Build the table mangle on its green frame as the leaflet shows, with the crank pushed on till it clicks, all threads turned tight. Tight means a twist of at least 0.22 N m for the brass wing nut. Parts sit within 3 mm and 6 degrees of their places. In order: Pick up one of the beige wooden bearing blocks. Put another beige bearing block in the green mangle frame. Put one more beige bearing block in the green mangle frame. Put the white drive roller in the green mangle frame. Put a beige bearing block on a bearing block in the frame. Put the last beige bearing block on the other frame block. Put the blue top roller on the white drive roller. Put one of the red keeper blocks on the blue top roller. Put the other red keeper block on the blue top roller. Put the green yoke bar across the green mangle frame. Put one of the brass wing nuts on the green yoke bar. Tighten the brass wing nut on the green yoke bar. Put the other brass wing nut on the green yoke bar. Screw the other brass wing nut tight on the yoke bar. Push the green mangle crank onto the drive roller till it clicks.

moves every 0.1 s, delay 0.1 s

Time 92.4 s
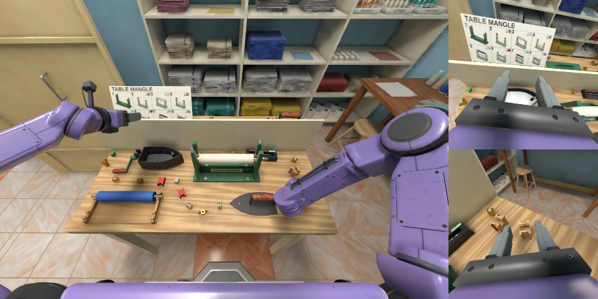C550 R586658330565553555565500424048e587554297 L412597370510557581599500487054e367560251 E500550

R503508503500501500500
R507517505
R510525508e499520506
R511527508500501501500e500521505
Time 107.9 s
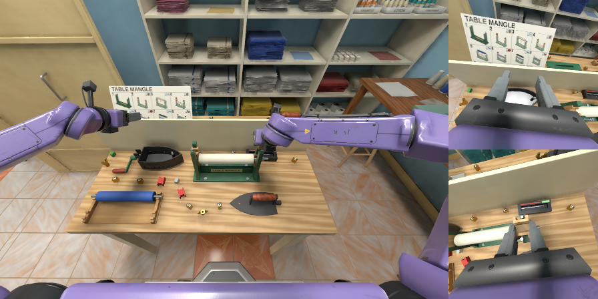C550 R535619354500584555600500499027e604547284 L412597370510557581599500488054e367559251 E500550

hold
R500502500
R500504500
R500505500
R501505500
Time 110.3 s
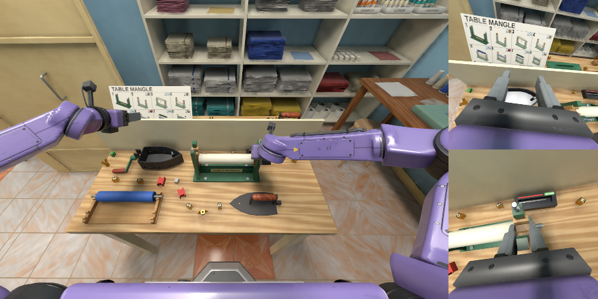C550 R535638354500584555600500499027e602555289 L412597370510557581599500488054e367559251 E500550

hold
hold
hold
hold
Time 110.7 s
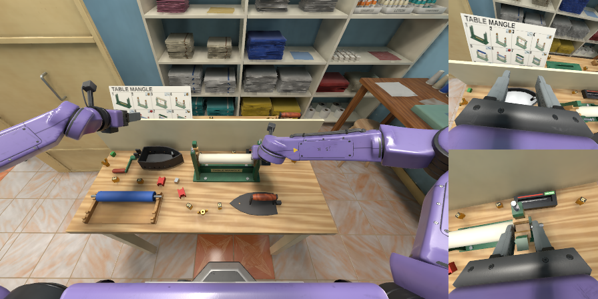C550 R535638354500584555600500499038e601555289 L412597370510557581599500488054e367559251 E500550

hold
hold
R500489493 L497509494498494500500
R500476485 L494517488496487499503
R500463476 L492524482495481499500
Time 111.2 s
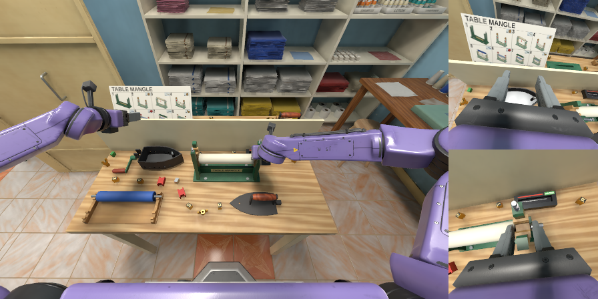C550 R535635352500584555600500499038e603554287 L411600368506559581600499493057e367559250 E500550

R503457473501500500500 L491525480496478499500
R514456482503499500500 L491526479496477499500
R528459496506498500500 L491527479495477499503
R542465512508497500500 L491527479495477498500
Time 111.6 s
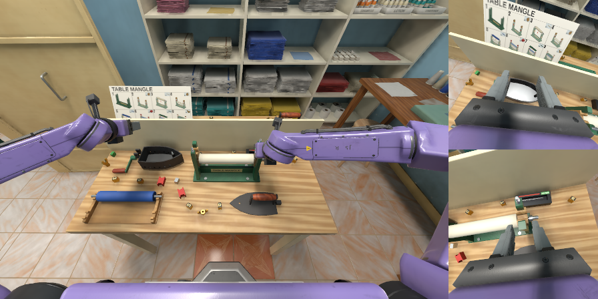C550 R539620346500582558600500500038e610548278 L408609361486563576598498520060e368559252 E500550

R551470522510497500500 L492527479495477498500
R556473528512497500500 L492527478496477498500
R557474529513497500500 L491527477495477499500
R557474530513496500500 L491527477495477498500
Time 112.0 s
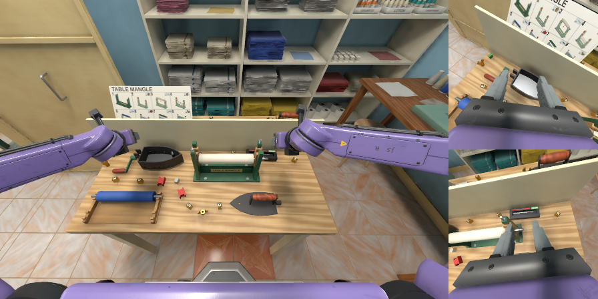C550 R554612352497575566600500504038e621553264 L405617355470567568590497543060e370556257 E500550

R557473530513496501500 L491527477495478498503
R557474530512496501500 L492528477496478497500
R555475528512497501500 L493528477496477497500
R546479524510498501500 L493527477496477497500
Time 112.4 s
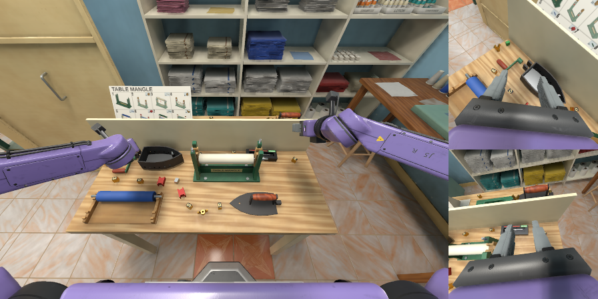C550 R574603363493564576600500509038e628562253 L402627347456571554576498565063e373554263 E500550

R535483518508498501500 L493527477496477496500
R520490511505499500500 L493527477497477496500
L493528477497477496500
L493528476497477496500
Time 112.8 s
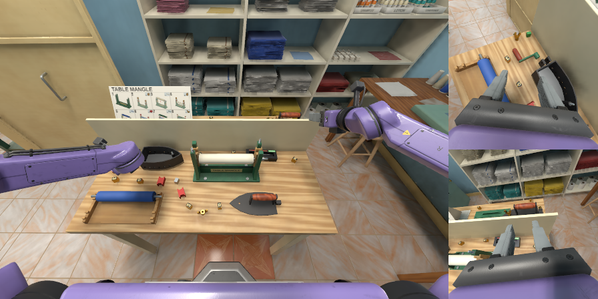C550 R585597368491557581599500511038e629565249 L400636339446575538555498583063e375554269 E500550

L493528476497478495500
L494527476498478495500
L494527477498478495500
L495527476497477495500
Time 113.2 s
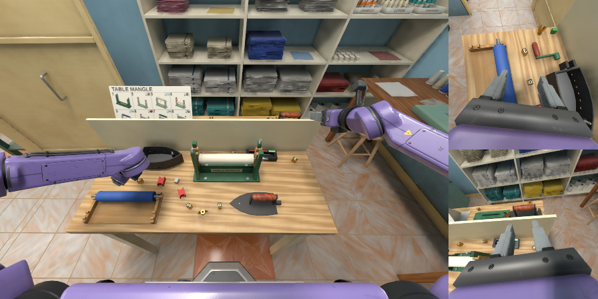C550 R585597369491557582599500511038e629565249 L397647330442580518527498596063e376558272 E500550

L495526477497478496500
L496524481498482496500
L496519486499486497500
L498512492
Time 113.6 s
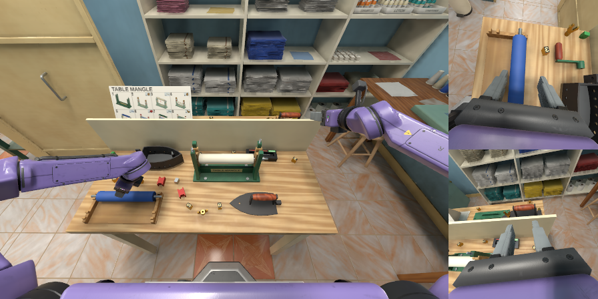C550 R585597369491557582599500511038e629565249 L396655323443582504507500600063e376562273 E500550

hold
hold
hold
L497510499500499500500
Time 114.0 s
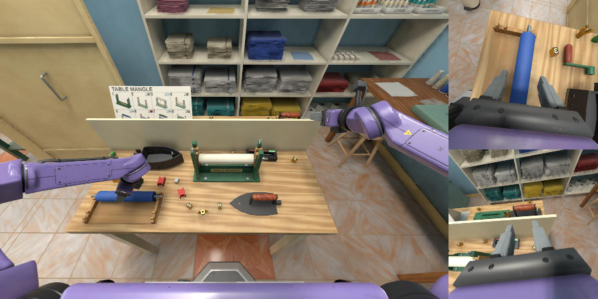C550 R585597369491557582599500511038e629565250 L395657322444583501502500600063e376563274 E500550

L494521499
L492529498499498500500
L492531499500498500500
L493527499
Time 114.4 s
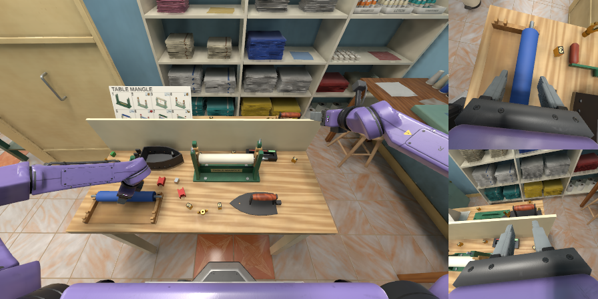C550 R585597369491557582599500511038e629565249 L393666322444583499499500600063e377567276 E500550

L494522499500499500500
L496513499
hold
L499502500
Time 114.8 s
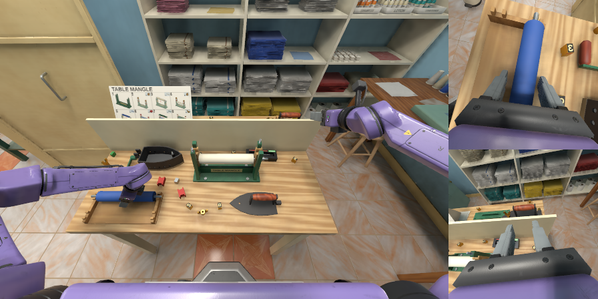C550 R585597369491557582599500511038e629565250 L391671321444583499499501600063e378570277 E500550

hold
L500500500500500500460
L500500500500500500460
L500500500500500500460
R500499499 L500500499500500500490
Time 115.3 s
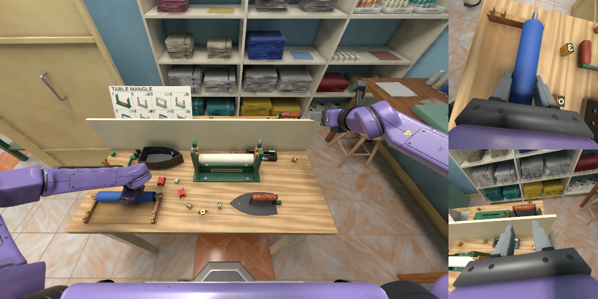C550 R585597369491557582599500511038e629565249 L391671322444583499499500600045e378570277 E500550

L500500499500500500490
L500500499500500500490
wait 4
L501486499
L503472499
L515458502502500500500
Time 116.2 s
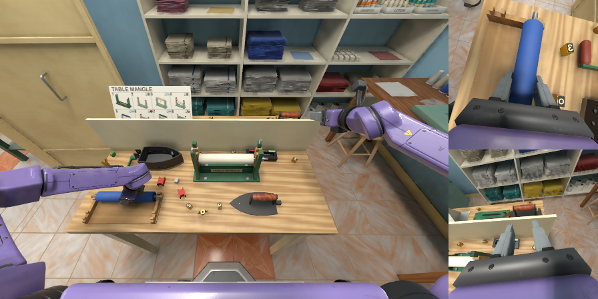C550 R585597368491557582599500511038e630564249 L392668321444583499499501600045e377568275 E500550

L530453505503500500500
L544452509505500501500
L552454512505500501500
L555457513506500501500
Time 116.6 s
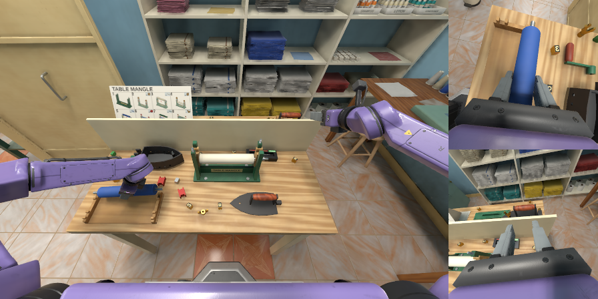C550 R585597369491557582599500511038e630565250 L401654324444583502499497600044e380561278 E500550

L556459513506500500500
L556459513506501500500
L556459513506501500500
L556459514506501500500
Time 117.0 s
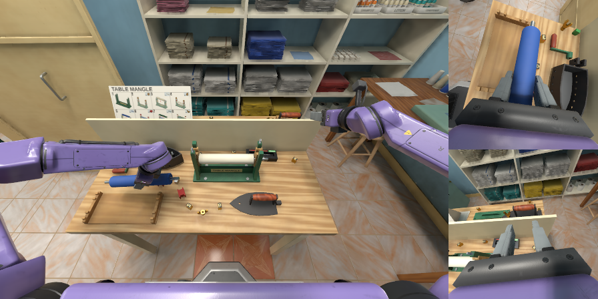C550 R585597368491557582599500511038e630565249 L423639328444582509499489599044e390554286 E500550

L557460515506500500500
L557461516507500500500
L557462517507501500500
L556462518507501500500
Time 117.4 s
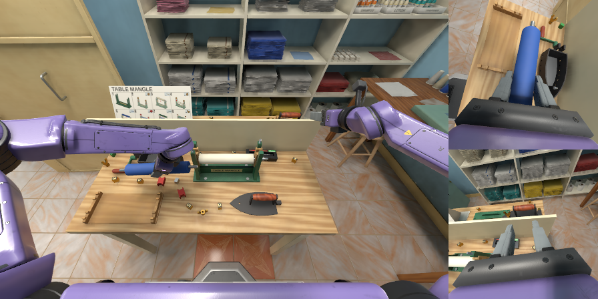C550 R585597368491557582599500511038e629565249 L442625333444581515499482598044e403548292 E500550

L556462519507501500500
L557464520507501500500
L558467521507501500500
L560474522507501500500
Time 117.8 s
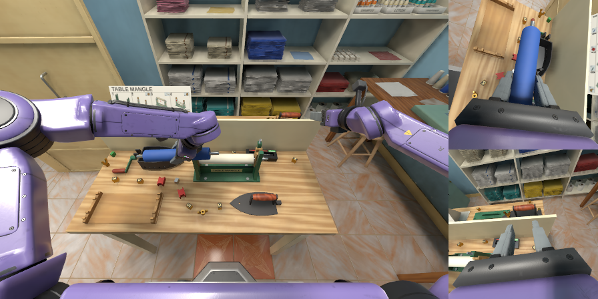C550 R585597368491557582599500511038e629564249 L461614340444580521500474597044e419543297 E500550

L562482523508501500500
L562495524508501500500
L562505525508501499500
L561514525507501499500
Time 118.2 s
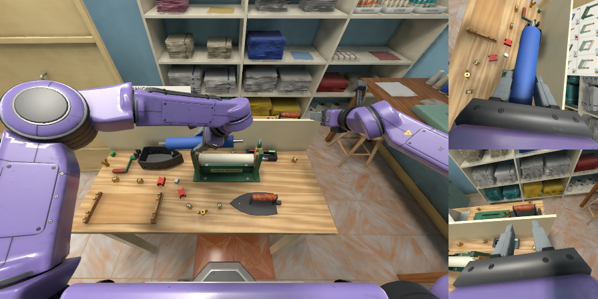C550 R585597368491557582599500511038e629564249 L483610349444578528500466594044e440545300 E500550

L556520523507501500500
L541528517506501500500
L524533510
L509531505
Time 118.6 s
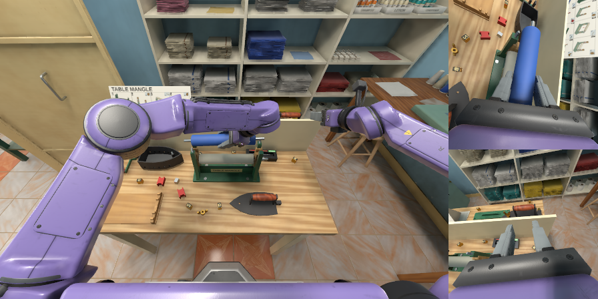C550 R585597368491557582599500511038e629564249 L498618354444576533501461592044e456555300 E500550

L501524502
L498513501
L499506500
hold
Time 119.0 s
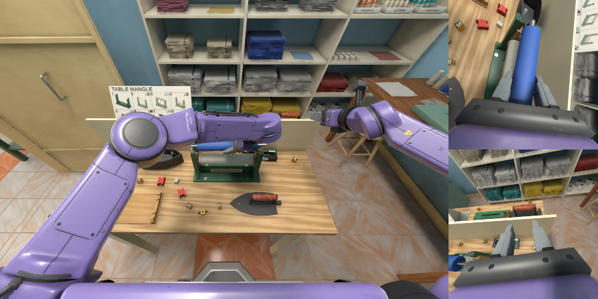C550 R585597368491557582599500511038e629565249 L499626355444576534501460592044e458559301 E500550

hold
hold
hold
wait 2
L500498499501499503500
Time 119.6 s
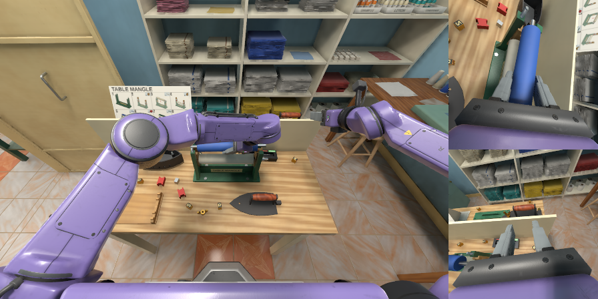C550 R585597368491557582599500511038e629565249 L499626355444576534501460592044e458560301 E500550

L499499498501497508500
L499500498501495510500
L500502498
L501503498501498504500
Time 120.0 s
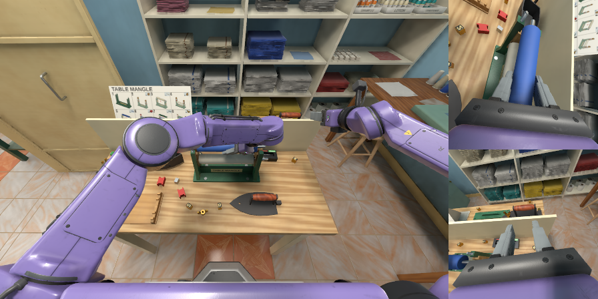C550 R585597368491557582599500511038e629565249 L499627355436571531500459591044e464561299 E500550

L500504499
L499505499
L499505499
L500505499
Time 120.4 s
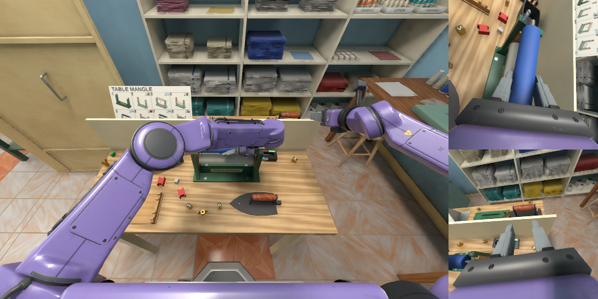C550 R585597368491557582599500511038e629565249 L499629355435570532500459591044e465563299 E500550

L501505499
L501505499
L500505499
L499505499
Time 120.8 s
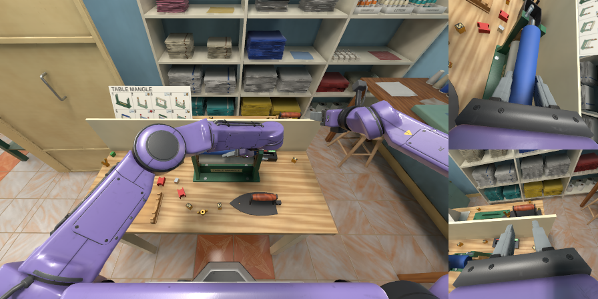C550 R585597368491557582599500511038e629565249 L499631355435570532500459591044e465565299 E500550

L500505499
L500505499
L501505499
L500505499
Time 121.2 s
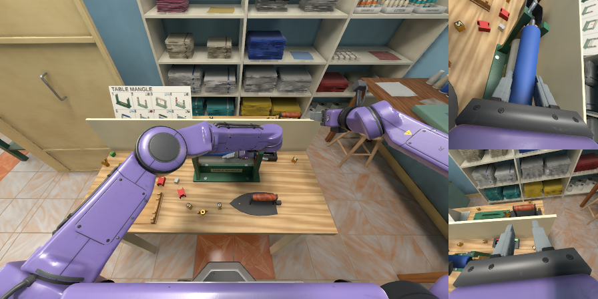C550 R585597368491557582599500511038e629565249 L499634355435570532500459591044e465566299 E500550

L500505499
L500503499
L500501499
hold
